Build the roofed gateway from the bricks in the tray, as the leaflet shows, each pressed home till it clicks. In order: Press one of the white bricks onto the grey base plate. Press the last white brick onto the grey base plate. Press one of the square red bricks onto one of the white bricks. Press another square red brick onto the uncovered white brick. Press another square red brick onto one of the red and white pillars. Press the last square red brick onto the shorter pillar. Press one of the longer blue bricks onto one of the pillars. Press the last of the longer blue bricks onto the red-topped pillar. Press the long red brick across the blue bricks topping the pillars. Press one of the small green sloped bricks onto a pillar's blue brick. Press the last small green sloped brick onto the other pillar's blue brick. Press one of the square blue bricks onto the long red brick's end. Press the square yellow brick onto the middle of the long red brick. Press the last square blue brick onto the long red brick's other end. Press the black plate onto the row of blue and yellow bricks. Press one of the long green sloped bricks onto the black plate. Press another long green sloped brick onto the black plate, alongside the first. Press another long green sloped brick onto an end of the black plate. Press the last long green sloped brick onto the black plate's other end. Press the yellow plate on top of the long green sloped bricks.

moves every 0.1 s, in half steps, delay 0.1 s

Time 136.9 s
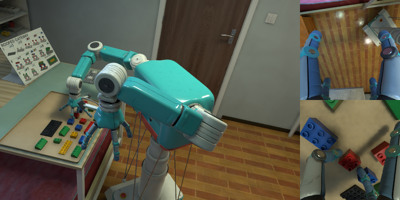C534 R421727534500600500483500401040t500474623i594500611m500527623r404500609e439652601 L485630385501600500454500589126t500573623i573500623m500427623r427500623e552601376

R500498500t500502500m500496499
Rt500510496i501500499m500486494r501500501
Rt500518490i498500501m500474485r504500503
R503494501t500524486i496500503m500468479r506500505
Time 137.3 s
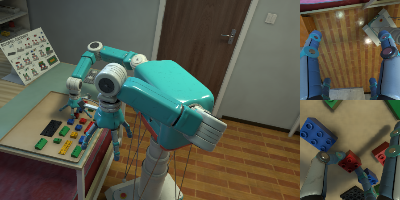C534 R421728534500600500483500401027t500480623i593500611m500520622r405500609e439652601 L485630385501600500454500589126t500573623i573500623m500427623r427500623e552601376

R503472501i495500504
R500446506i497500503r505500504
R500436536i498500501r505500504
R500444574i498500501r506500504
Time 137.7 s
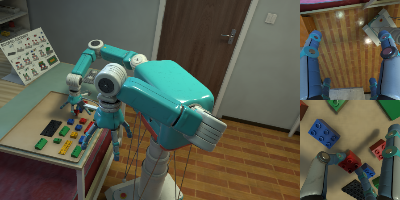C534 R421720535500600500483500401025t500481622i586500617m500520622r411500614e439649602 L485630385501600500454500589126t500573623i573500623m500427623r427500623e552601376

R499464608499502498500i497500502
R499480627i495500503
R499488633r503500502
R498490636i497500501r504500502
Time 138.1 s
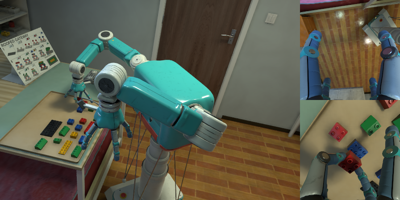C534 R420714559500600499482500402025t500481622i583500619m500520622r416500618e451638617 L485630386501600500454500589126t500573623i573500623m500427623r427500623e552601376

R498492636i498500501
R498492638502502499500i498500501
R498492638i496500502r503500501
R498492636
